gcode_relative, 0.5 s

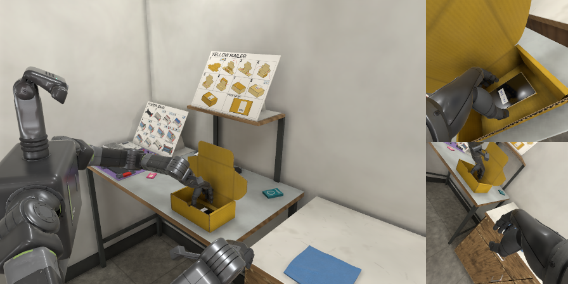R 464 -287 141, 13 20 -97, 52 82 24, 30, tips 15 25 124, 21 69 126, 4 69 126, -12 69 121, -27 72 109. L 516 204 49, 2 1 -100, -87 -49 -2, 77, tips 15 -1 124, 21 -91 128, 4 -94 126, -13 -94 122, -28 -95 107. Base. Camera 251 -868 720, 26 90 -34, 96 -28 0

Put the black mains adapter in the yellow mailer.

T1 G91 G1 X0.0 Y-0.4 Z-0.1 A0.0 B0.0 C0.0 S29.5
T2 G91 G1 X-40.2 Y21.1 Z55.6 A0.1 B0.5 C-10.0 S82.9
T2 M100 (thumb) 0.1 3.4 0.0
T2 M100 (index) 0.0 -4.4 -2.6
T2 M100 (middle) 0.0 -1.2 0.0
T2 M100 (ring) 0.0 -1.5 0.0
T2 M100 (little) 0.0 -1.0 -0.6
